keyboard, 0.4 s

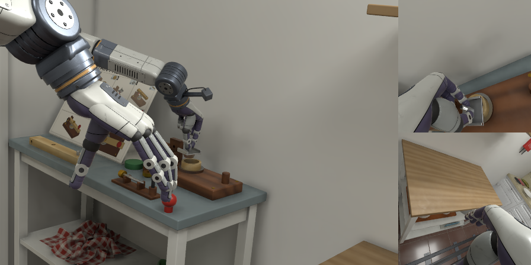R -81 248 680, 0 100 0, 100 0 1, 96, tips 15 -12 123, 21 106 124, 4 106 125, -13 107 122, -28 104 102. L 10 416 1520, 0 100 -1, -50 -1 -87, 1, tips 15 -35 124, 16 -56 125, 7 -45 63, -10 -43 56, -22 -42 51. Base. Camera 1409, 2 24 97, 100 -8 0

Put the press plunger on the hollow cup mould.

L> d5 f8 w17 q4 x1
